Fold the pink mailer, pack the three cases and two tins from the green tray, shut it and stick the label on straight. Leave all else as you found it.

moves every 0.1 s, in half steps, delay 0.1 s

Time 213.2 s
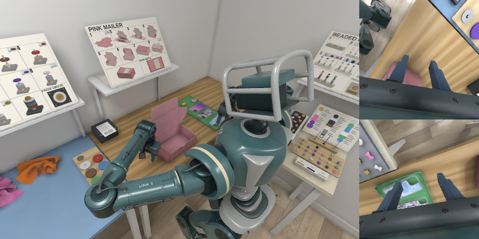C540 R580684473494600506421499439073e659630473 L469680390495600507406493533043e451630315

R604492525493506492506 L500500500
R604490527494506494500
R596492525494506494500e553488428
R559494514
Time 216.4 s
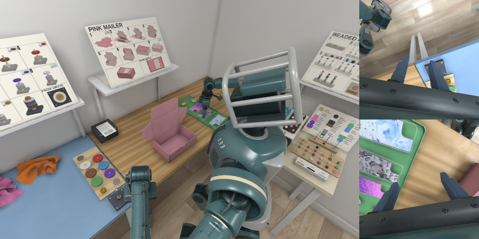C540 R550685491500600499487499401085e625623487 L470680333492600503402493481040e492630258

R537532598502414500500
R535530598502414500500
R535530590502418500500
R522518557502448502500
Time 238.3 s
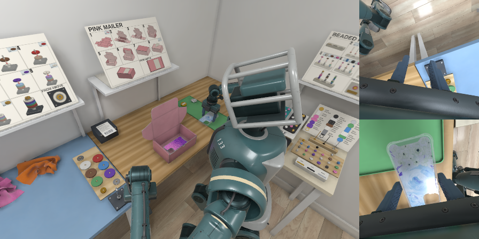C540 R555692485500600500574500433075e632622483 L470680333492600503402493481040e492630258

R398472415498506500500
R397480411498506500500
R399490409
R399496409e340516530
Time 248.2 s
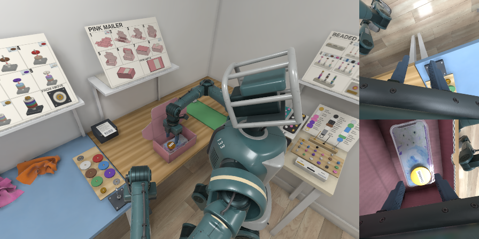C540 R499689435499600500570501428062e548635491 L470680333492600503402493481040e492630258

R599484595502500496500
R603490597502500496500
R603492597504500496500
R603492599
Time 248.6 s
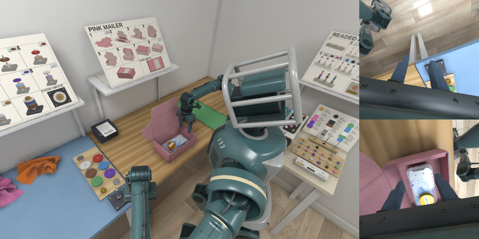C540 R517686452501600501570500428062e574630500 L470680333493600503402493481040e492630258

R598494603504500498500
R590496608504500498500
R569502617504500496500
R547506629504500496500
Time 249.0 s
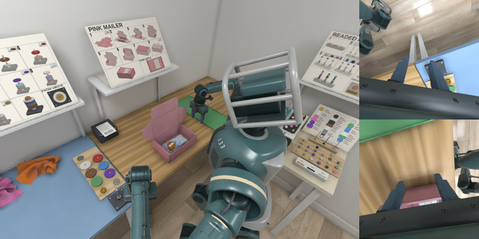C540 R539685476503600503570501429062e607627496 L470680333492600503402493481040e492630258

R522512637506500496500
R502514640506500496500
R488518643506500496500
R484518642506500496504
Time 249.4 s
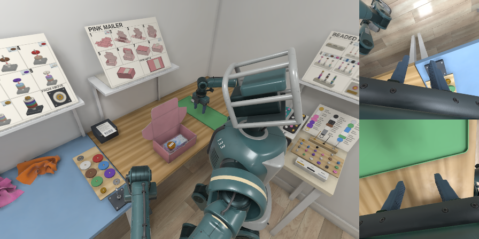C540 R543687504506600505570500429062e616625493 L470680333492600503402493481040e492630258

R484518642506500496500
R486520641508500495497
R484526642508500495500
R484532638506500496500e417516520
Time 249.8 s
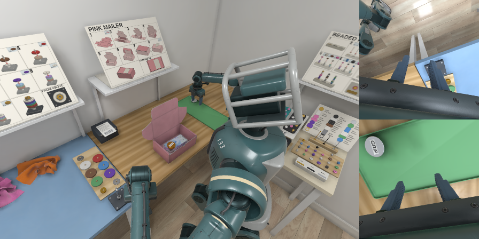C540 R541691530509599508570499428063e606627497 L470680333492600503402493481040e492630258

R485530625506500498500e413512516
R488522611506500498500
R488516591506500498500
R492510551
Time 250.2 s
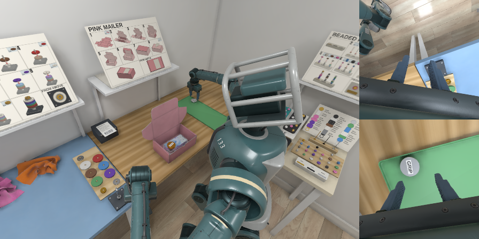C540 R538696558512599510570499428063e588630500 L470680333492600503402493481040e492630258

hold
R498500502
hold
R498510502502498500500
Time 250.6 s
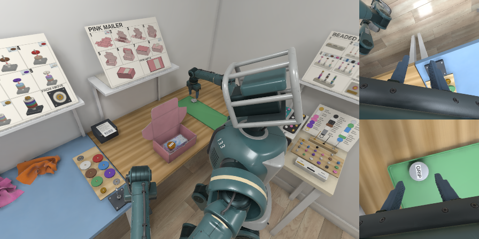C540 R537697562512599511570500428063e581632500 L470680333492600503402493481040e492630258

R502536506
R505560508502498500500
R505564510
R504548506
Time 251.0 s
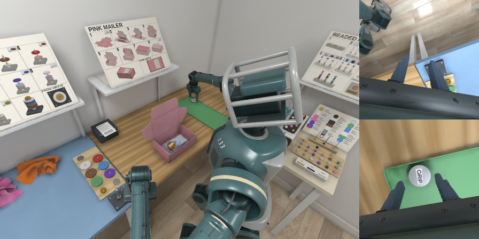C540 R538706563512598513571501429063e579634500 L470680333492600503402493481040e492630258

R504524504
hold
R500500500
R500500500500500500480
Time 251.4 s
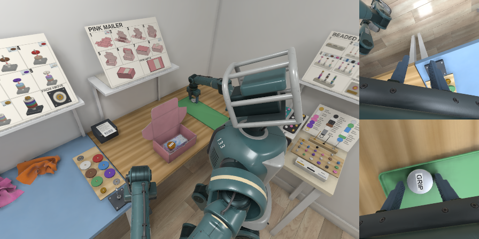C540 R539711564512598513571501429063e577637499 L470680333492600503402493481040e492630258

R500500500
hold
hold
hold
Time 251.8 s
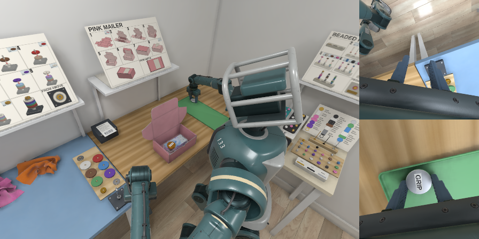C540 R539711564512598513571501429049e577637499 L470680333492600503402493481040e492630258

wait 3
R500468496
R501438486
R503438454
R507460423
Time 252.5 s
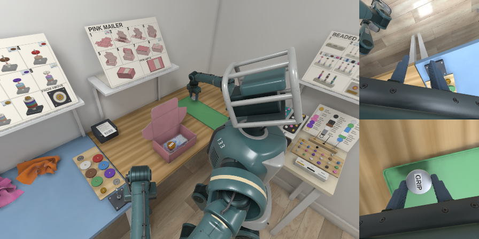C540 R539703562512598513571501429049e581634500 L470680333492600503402493481040e492630258

R509472401
R510476383
R509476367498500498500
R510478361
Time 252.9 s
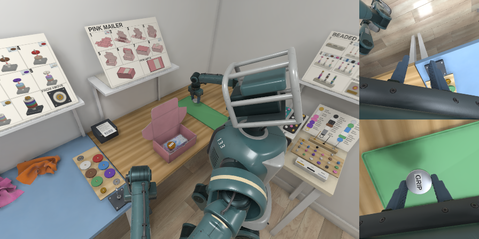C540 R540696540512598514571502429049e598629499 L470680333493600503402493481040e492630258

R512478361
R512478361
R510480361e529498492
R510480361e516502497
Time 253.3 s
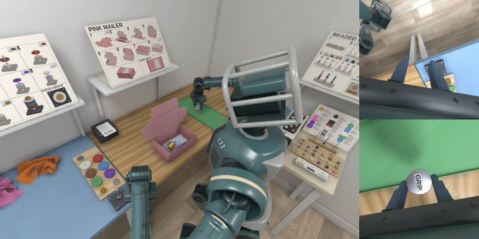C540 R543691511512598514571502429049e610626495 L470680333492600503402493481040e492630258

R504480361e498502500
R490482362e469504512
R470488368
R445494376496500498500
